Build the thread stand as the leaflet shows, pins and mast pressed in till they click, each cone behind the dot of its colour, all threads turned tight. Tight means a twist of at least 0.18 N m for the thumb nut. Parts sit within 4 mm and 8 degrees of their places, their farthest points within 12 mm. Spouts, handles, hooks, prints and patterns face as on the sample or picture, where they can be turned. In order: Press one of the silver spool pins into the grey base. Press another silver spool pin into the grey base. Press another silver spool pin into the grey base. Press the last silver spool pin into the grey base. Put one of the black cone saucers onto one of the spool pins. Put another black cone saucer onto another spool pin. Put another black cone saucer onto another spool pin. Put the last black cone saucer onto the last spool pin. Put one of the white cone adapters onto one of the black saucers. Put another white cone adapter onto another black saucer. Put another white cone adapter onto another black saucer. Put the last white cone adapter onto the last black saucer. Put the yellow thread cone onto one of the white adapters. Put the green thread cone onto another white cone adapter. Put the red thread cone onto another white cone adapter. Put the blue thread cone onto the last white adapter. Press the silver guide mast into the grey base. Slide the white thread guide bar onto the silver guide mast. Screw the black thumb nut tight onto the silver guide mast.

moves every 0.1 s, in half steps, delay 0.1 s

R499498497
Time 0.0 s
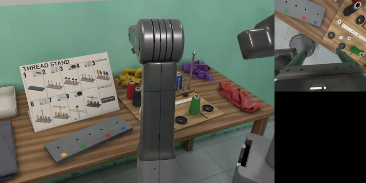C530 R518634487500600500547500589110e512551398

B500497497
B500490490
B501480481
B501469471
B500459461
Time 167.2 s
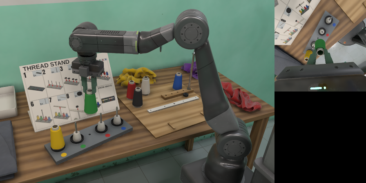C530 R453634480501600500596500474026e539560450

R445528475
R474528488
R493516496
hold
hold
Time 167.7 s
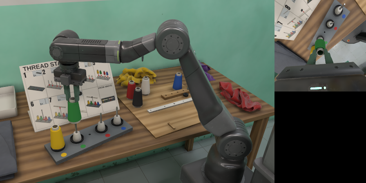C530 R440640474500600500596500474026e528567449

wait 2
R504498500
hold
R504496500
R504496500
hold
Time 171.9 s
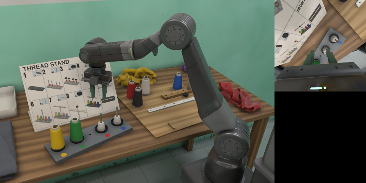C530 R462658510500600499596500474042e534565465

R559500593
R559498593
R559500593
R559502593
R559502593
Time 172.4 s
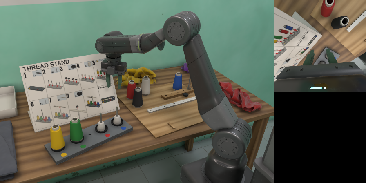C530 R477658536500600500596500474042e539566476

R559502593
R558508591
R557512588
R547516573
R532518547
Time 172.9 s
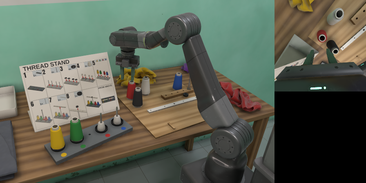C530 R492660561500600499596500474042e542570490

R515516522
hold
R502500501
hold
hold
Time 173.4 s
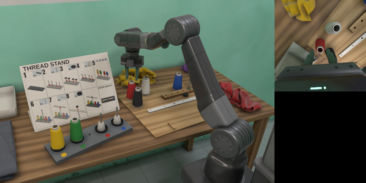C530 R496664568500600500596500474042e542573494

hold
hold
R499498497
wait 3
R503510499
R503520499
R503522499
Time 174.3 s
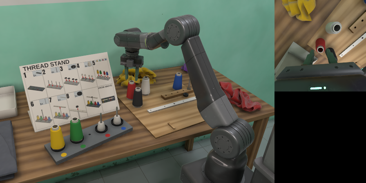C530 R495664568500600500596500474042e542573494

R502518496
R502510496
R501502498
hold
R503498499500500500478
hold
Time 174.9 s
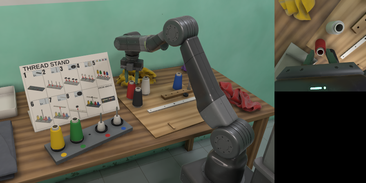C530 R495668568500600500596500474042e541574495

hold
hold
hold
hold
R501498498500500500493
R501498498500500500504
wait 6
R503484499
